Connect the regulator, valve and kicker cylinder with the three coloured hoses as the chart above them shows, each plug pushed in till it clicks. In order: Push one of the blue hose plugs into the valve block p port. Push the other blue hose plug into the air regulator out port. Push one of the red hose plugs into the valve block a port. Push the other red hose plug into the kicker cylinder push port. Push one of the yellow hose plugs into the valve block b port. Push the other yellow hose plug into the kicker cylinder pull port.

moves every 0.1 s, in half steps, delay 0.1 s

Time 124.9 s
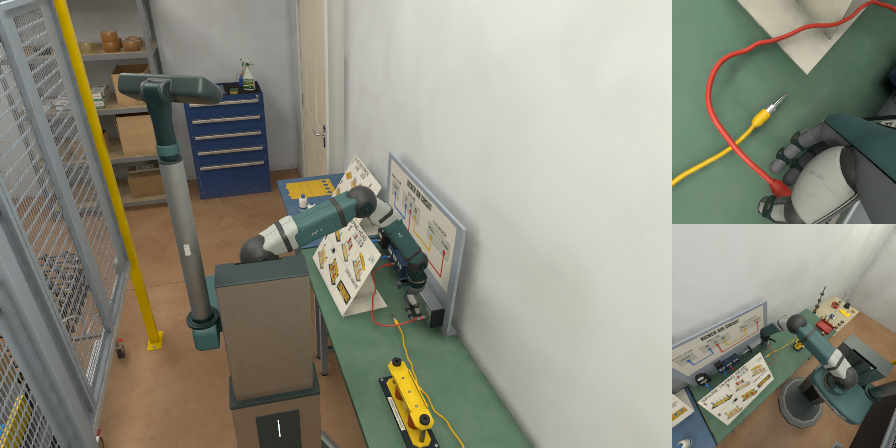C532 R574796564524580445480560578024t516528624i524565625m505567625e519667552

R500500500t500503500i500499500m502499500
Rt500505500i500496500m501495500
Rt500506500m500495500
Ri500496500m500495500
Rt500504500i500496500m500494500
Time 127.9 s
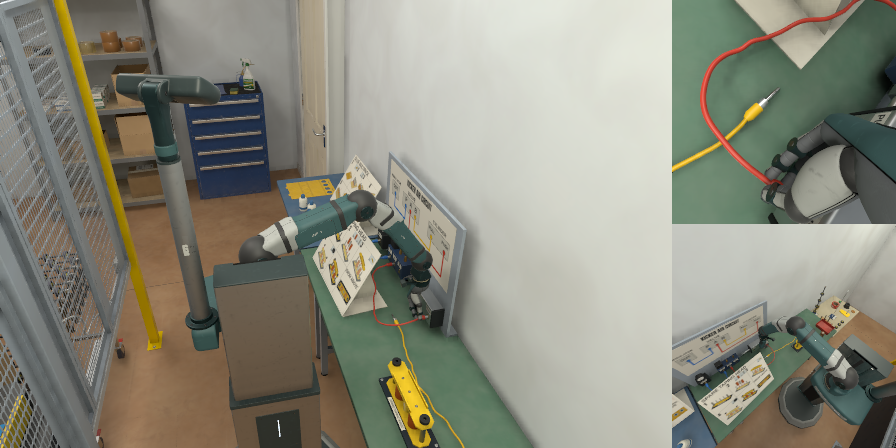C532 R577796566523580444479560577005t519537623i525556626m505559625e520671552

R526500504
R516500500
R503500497
R497500497
R495500497
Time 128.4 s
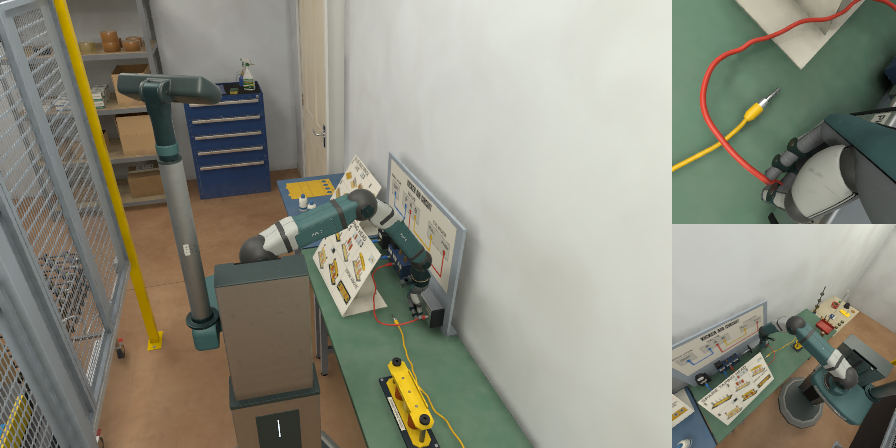C532 R577796566524580445479560577005t518537623i525555626m504559625e519670552

R495500497
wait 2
R499500498t503538479i494478490
R500502498t501525489i497488494m501487493
Rt499503498i499502498m501500498
R500500498t498491501i499513500m502507500
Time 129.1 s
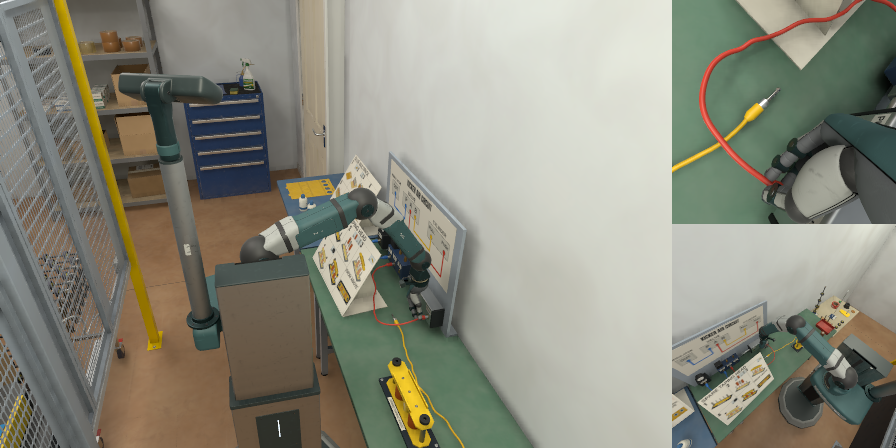C532 R577795566524580445480560578006t518537624i525555626m505559625e519670552

R497494503t497489501m501508500
R492484508t497488501i499510501m501507501
R487476511500502498500t499494500i500503500m500503500
R485470511503506497500t500499500
R477472511504512493500i500499500m500499500
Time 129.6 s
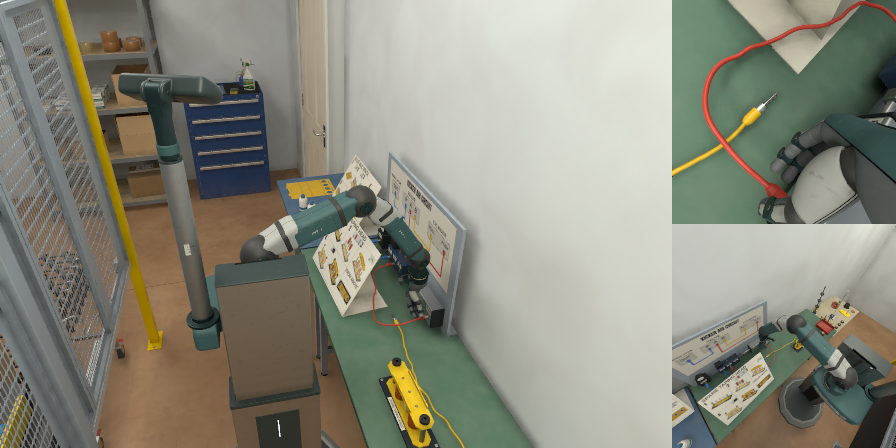C532 R575792567524580445481559578028t515525624i524568625m506568625e517665553

R470476511507518489500i500499500
R465482510509526488500t500501500
R463486509512530484500
R463490507514532485500
R466494506516532485500
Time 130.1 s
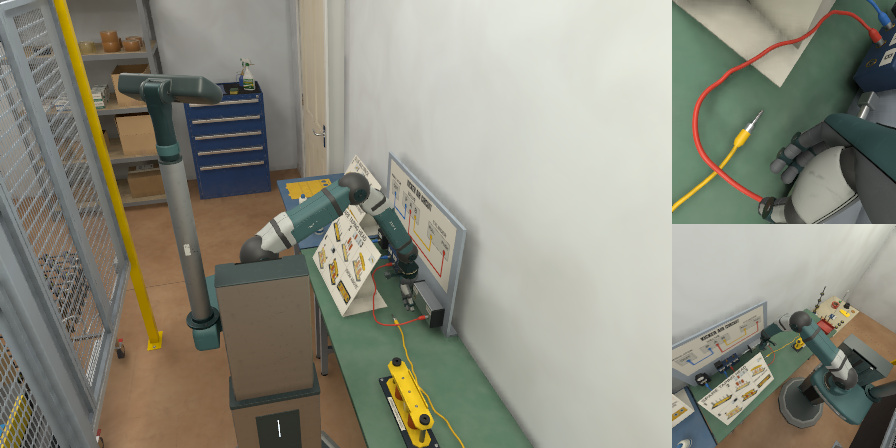C532 R567787570522582447504553585026t515527624i524567625m506567625e511654553

R468496506518532486500
R472496505518532486500
R476496504520530486500
R477498503520530486500
R481498502522530487500
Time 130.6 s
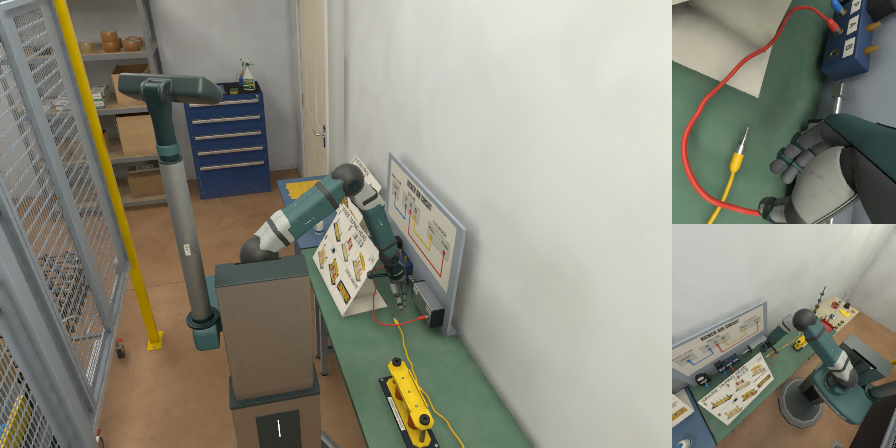C532 R559786571519588456535536586026t515527624i524567625m506567625e508648552

R483498502522530487500
R485500501524528487500
R488498499524528487500
R490498498523528489500
R492498498525526490500
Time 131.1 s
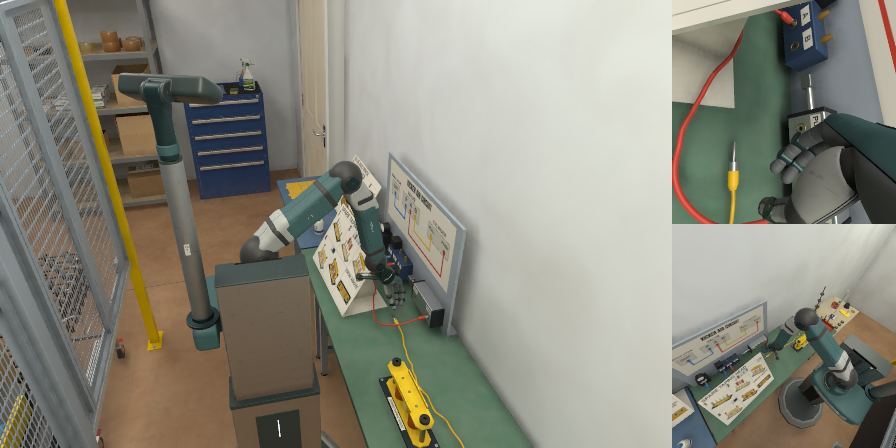C532 R555786572519593470560513579025t515527624i524567625m506567625e507647552

R494500499525526490500
R496500499527526490500
R497498497527526490500
R497498495528524488500
R497500495530524489500
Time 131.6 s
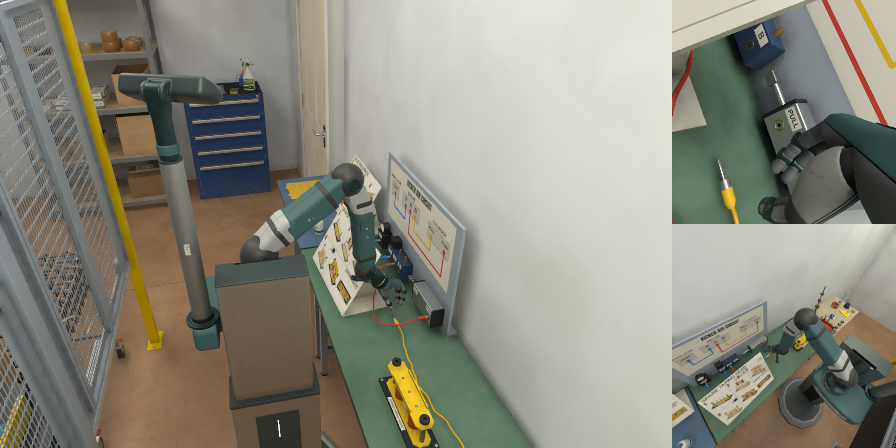C532 R554785572522597488577490563025t515527624i524567625m506567625e509650551

R497500495529524491500
R499500496531522491500
R497500495531522491500
R495502495529520493500
R497502495527516492500
